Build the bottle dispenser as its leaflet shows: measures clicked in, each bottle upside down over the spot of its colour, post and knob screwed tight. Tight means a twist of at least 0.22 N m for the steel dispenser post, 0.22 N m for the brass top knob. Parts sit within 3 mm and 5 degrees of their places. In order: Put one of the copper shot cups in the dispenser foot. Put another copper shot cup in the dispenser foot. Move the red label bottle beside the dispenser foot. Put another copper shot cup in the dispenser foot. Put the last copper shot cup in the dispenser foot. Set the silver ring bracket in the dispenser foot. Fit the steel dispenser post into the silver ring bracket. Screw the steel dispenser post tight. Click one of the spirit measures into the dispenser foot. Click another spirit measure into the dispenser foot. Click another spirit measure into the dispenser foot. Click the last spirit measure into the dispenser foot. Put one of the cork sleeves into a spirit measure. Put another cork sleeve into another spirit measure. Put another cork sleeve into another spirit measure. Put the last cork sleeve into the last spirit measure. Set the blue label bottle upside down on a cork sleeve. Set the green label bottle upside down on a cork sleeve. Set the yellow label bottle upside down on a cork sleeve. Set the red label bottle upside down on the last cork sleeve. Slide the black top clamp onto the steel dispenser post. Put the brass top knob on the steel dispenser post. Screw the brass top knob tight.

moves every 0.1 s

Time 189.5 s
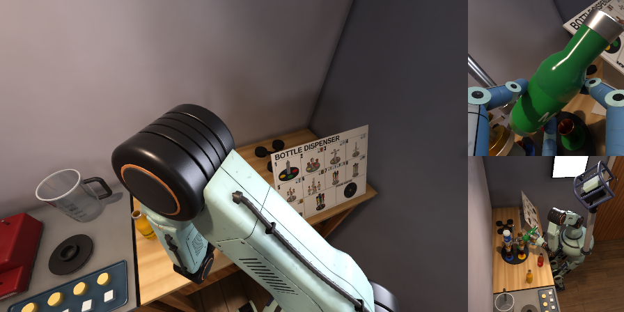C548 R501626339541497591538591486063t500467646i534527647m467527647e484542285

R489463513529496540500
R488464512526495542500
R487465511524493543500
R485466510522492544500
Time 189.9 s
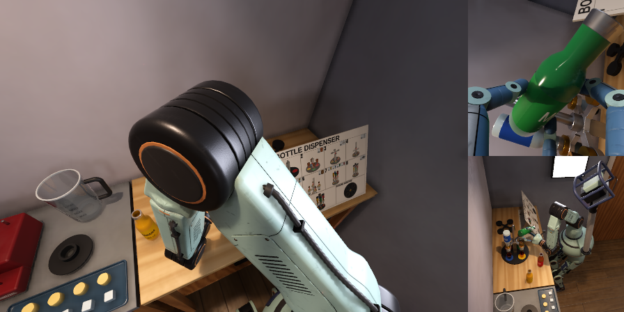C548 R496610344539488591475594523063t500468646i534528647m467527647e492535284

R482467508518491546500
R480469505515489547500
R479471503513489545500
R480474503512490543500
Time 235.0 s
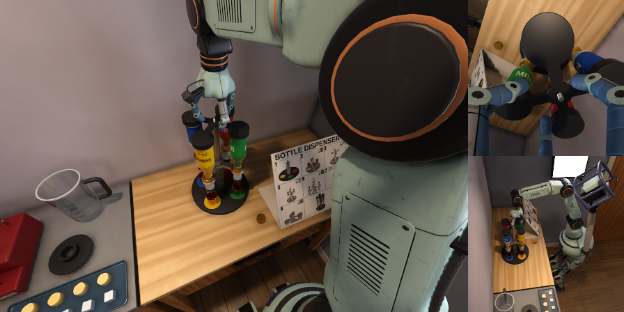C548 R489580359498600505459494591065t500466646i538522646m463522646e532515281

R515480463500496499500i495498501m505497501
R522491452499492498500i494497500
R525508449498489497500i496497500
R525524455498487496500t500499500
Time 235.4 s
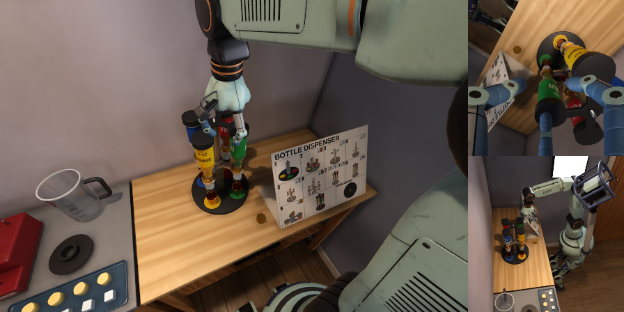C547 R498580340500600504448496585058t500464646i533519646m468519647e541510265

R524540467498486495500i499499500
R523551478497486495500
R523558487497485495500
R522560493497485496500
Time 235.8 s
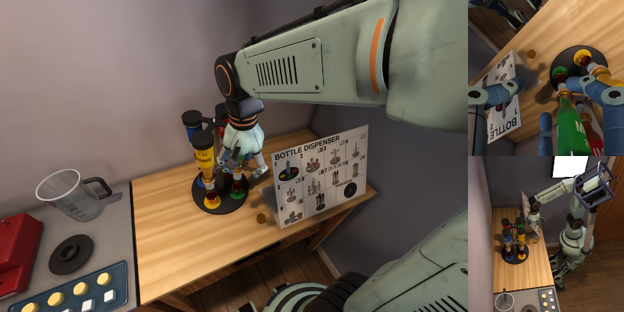C548 R509603331507600502430504571058t500463646i532518646m468518647e545509259

R522560496497485496500
R521560498497486496500
R520561499498489497500
R520562500499493498500
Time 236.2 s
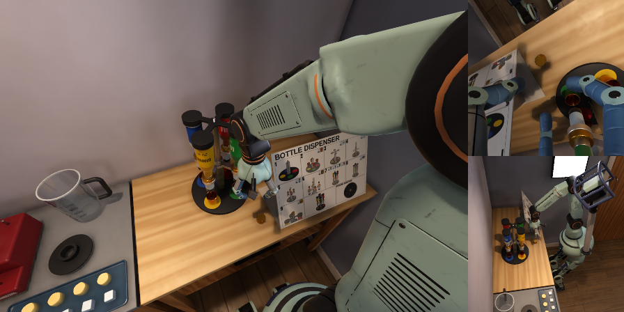C548 R518630330511599499418510557058t500463646i532518646m468518647e539511269

R519562500500496499500
R518561500
R514560500
R511556500
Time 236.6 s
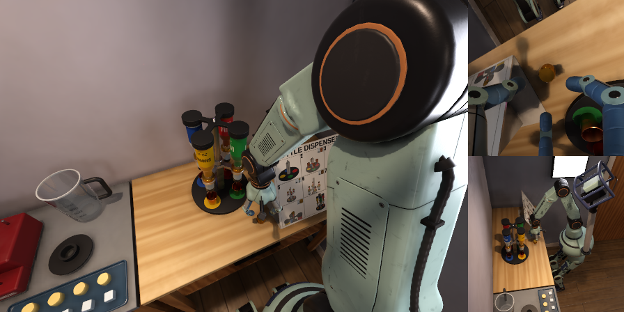C548 R525656330512599498417511555058t500463646i532518646m468518647e533517288

R507543500
R503527500
R500512500
hold
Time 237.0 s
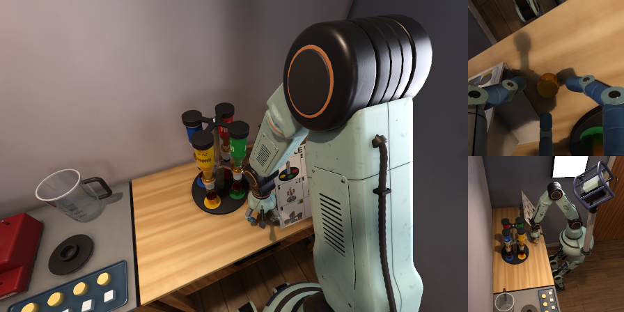C548 R526666330512599499417511555058t500463646i532518646m468518647e529524299

hold
hold
R500509501t500504500i496498500m503498499
R500518501t500505499i493497499m508496498
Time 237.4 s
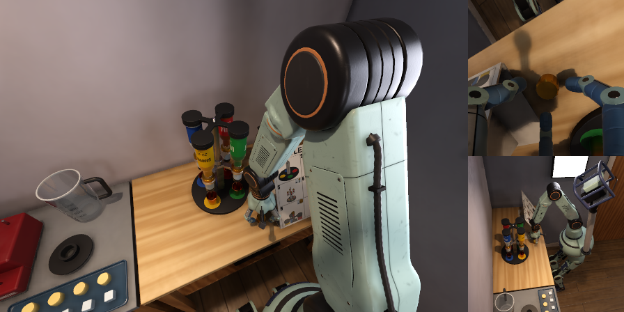C547 R526669330512599499417510555054t500465646i531517646m469517647e529525301

R500518500500501500500t500503500i497499500m503498500
R500513500t500507499i492495498m509495498
R500507500t500499501i501500501m499500501
Rt500499501m498501501
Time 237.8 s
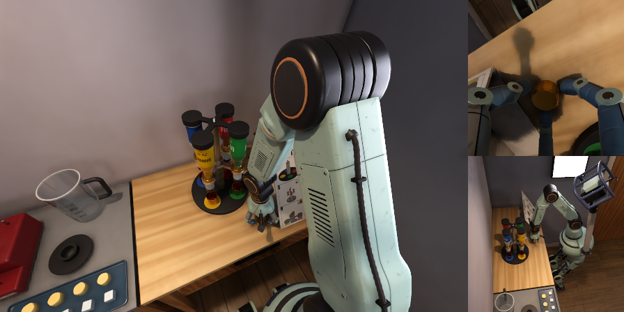C548 R526674330512599499418510556044t500469646i526515646m475514646e527529306

hold
hold
Rt500506500i496498500m505498500
hold
Rt500506500i495497500m505497500
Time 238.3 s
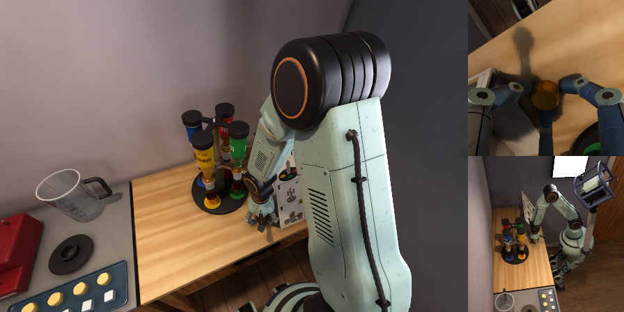C548 R526674330512599499418510556042t500472647i526515647m475515647e527529306

Rt500506500i495497500m505497500
Rt500506500i495498500m505497500
Rt500506500i495497500m505497500
Rt500500499i495497500m501499500
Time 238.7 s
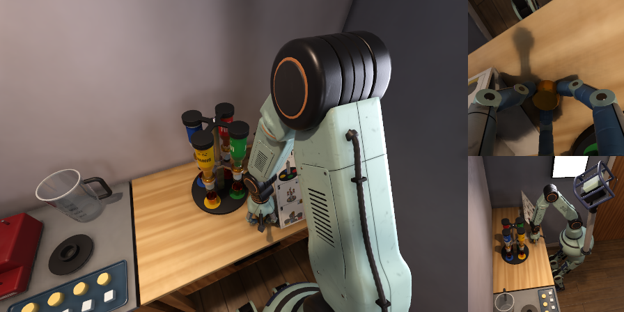C548 R526674330512599499418510556031t500477647i521512647m480512647e527529306

Rt500504498i497498498m504497498
Rt500509496i491495495m510494495
Rt500512496i489494494m514492494
R500499500m513492494
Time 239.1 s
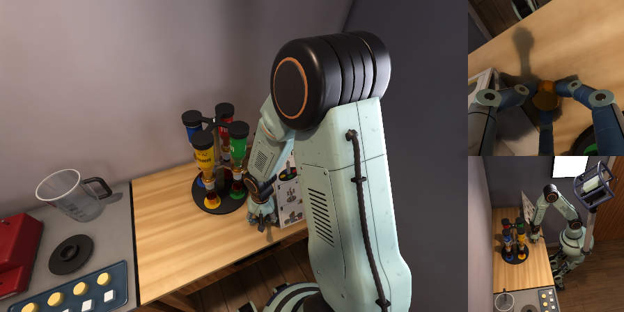C548 R526674330512599499418510556029t500478647i519511646m481512647e527529306

R500490500i489493495
R499477500500498500500
R496459500500492500500
R493444500500484500500t500511496i488493495m513491494
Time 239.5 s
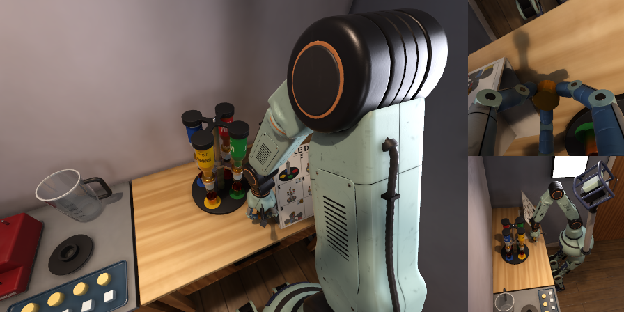C548 R525661330512599500413510549029t500478647i519511646m481512647e530523297

R490437500500471500500t500512495i487492494m514490493
R487436501500461500500t500513494i485491492m516489491
R484436501500455500500t500514494i484491492
R483437501499452499500
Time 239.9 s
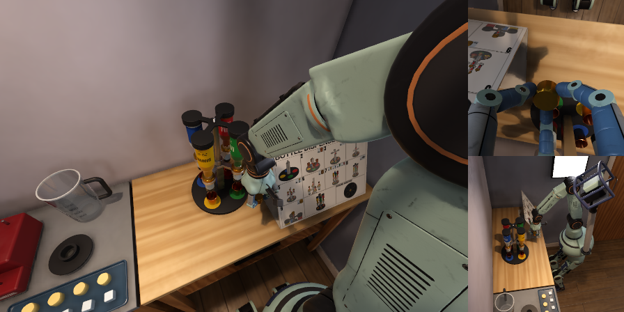C548 R519633331510599508401510493028t500478647i519511646m481512647e538511272

R481437502499451499500
R480438503499451500500
R480438505500451500500
R480439507500452500500
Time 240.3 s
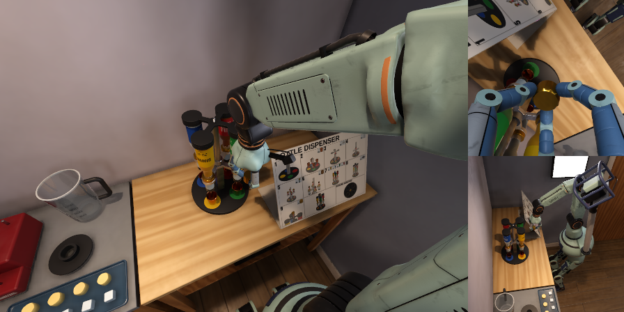C548 R510606332503599513431511428028t500478647i519511646m481512647e546509256

R479438511500452500500
R480441516499452500500
R479449526499454500500
R477458536500457500500
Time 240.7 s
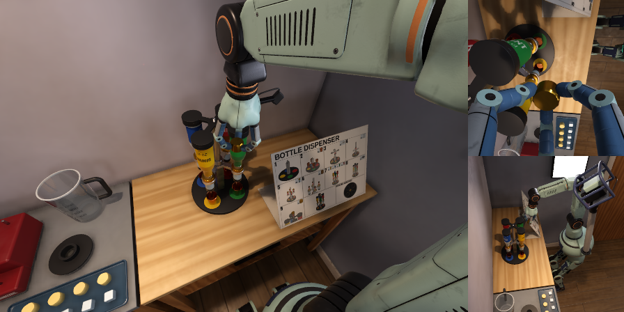C547 R501582341495599511494511401028t500478647i519511646m481512647e546509257

R472472546500464500500
R469486552500474500500
R470498551500485501500
R474506544
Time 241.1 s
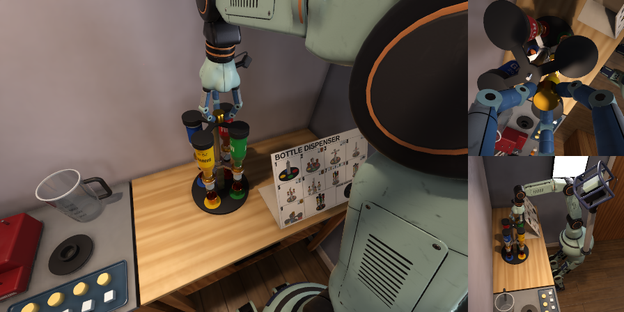C548 R489576361492599508527510404028t500478647i519511646m481512647e535513276

R484508527501499500500
R493508512m516488491
hold
hold
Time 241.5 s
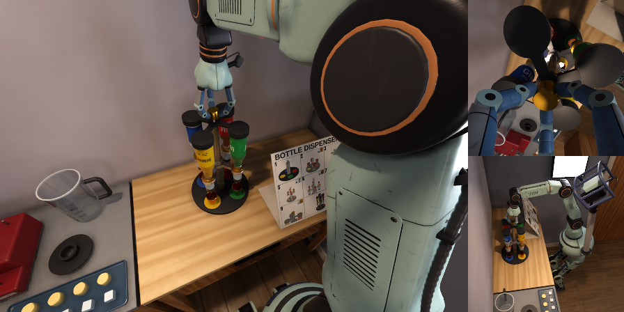C547 R486578366492599509528511404028t500478647i519511646m481511647e531516284

hold
hold
hold
R500502500500500501500
R500503501
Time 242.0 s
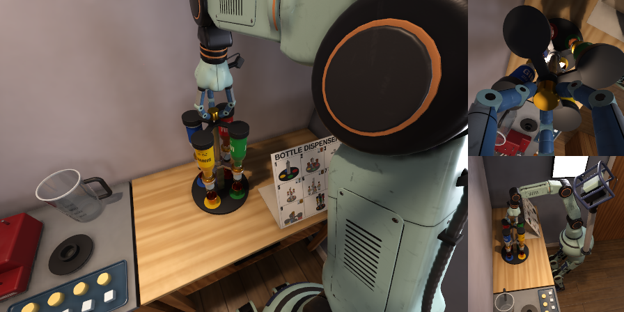C548 R486579366491599509527511404028t500478647i519511646m481511647e531516284

R500503501500500501500
R500503500
R500503500
R500502500
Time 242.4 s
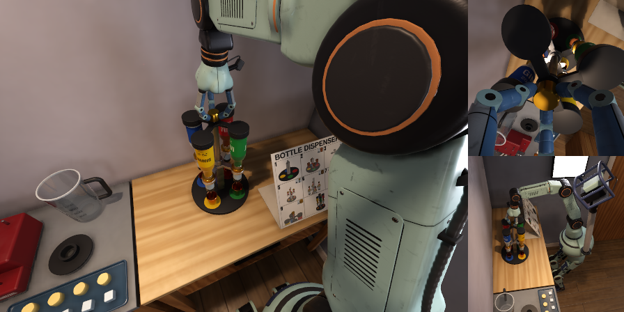C548 R486581367491599509527511404028t500478647i519511646m481511647e531516284

hold
hold
hold
R500501499
R500503500
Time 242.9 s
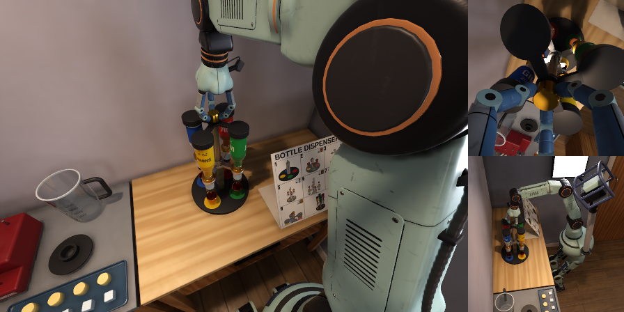C548 R486581366491599509527511404028t500478647i519511646m481511647e531516284

R500503500
R500503500500503500500
R500502500500520500500
R500500499500538500500
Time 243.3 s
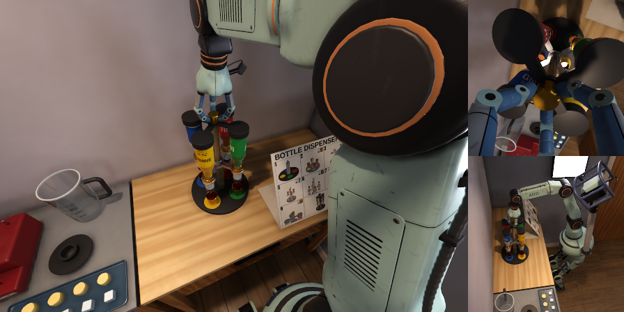C548 R486582366492599511507511401028t500478647i519511646m481512647e531516284

R499500499500547500500
R499501500500548500500
R499500500500548500500
R499500500499548500500
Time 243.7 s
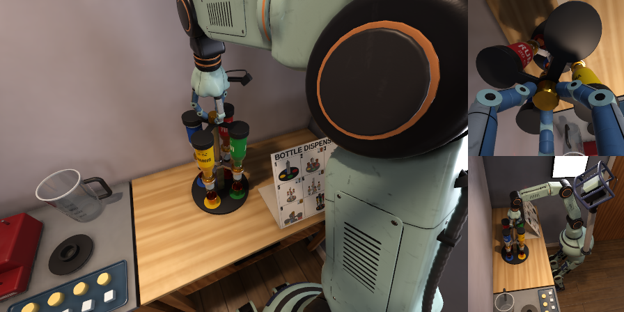C548 R486582366501599513440511421028t500478647i519511646m481512646e530516283

R499501500499548500500
R499501500500548499500m515487491
R500501500500548499500
R500500501500548500500
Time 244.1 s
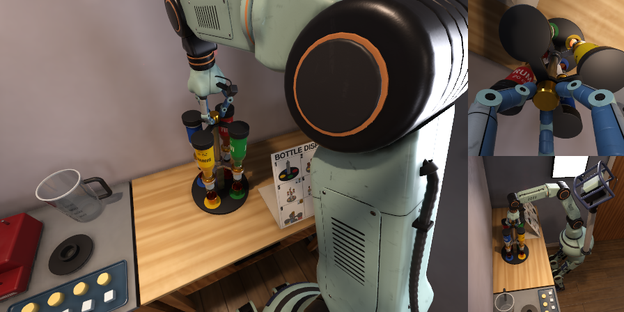C548 R486582366510599509403511480028t500478647i519511646m481512646e527518287

R500500501500548500500
R500501501499549500500
R500501501499548500500
R500500501500548500500
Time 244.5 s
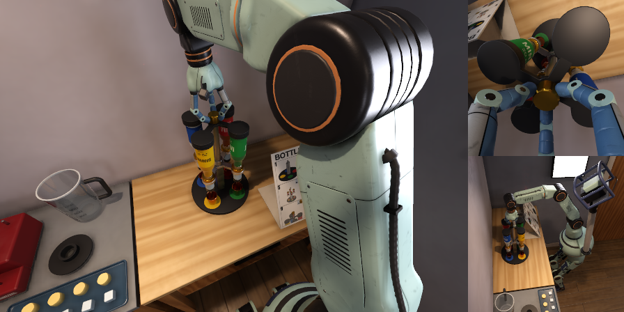C548 R486582366513599500414511549028t500478647i519511646m481511646e524521292

R500500500500548500500
R501500500500549500500
R501501501500548500500
R501500500500547500500
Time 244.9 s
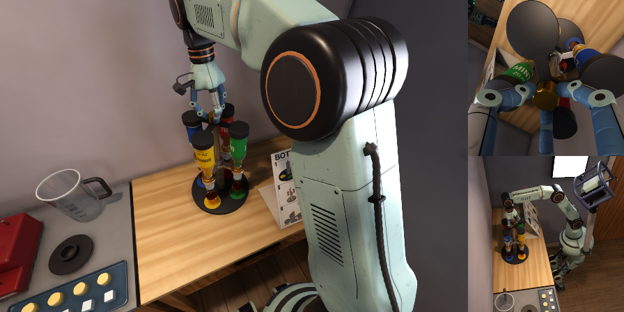C548 R486582366510599492468511594028t500478647i519511646m481512646e523524296

R501500500499548500500
R501500500499548500500
R501500500500548500500
R501500500500548500500
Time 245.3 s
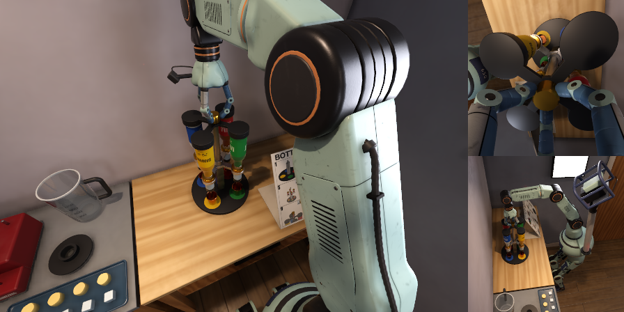C548 R486582366502599487539511592028t500478647i519511646m481512646e524524297

R501500500500549500500
R501500500500548500500
R501500499500548500500
R500500499500548500500m515486492
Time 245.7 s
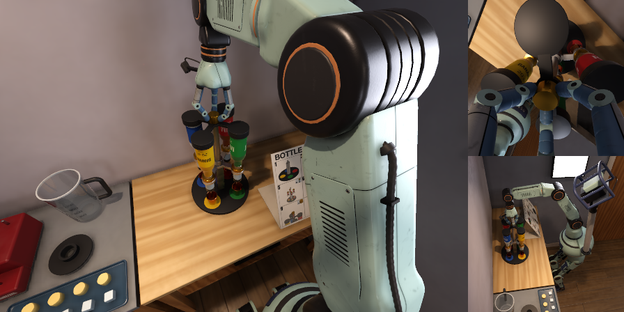C548 R486582366493599489589511543028t500478647i519511646m481512646e527522295

R500500499499548500500
R500500499499548500500
R500500499500549499500
R500500499500548499500
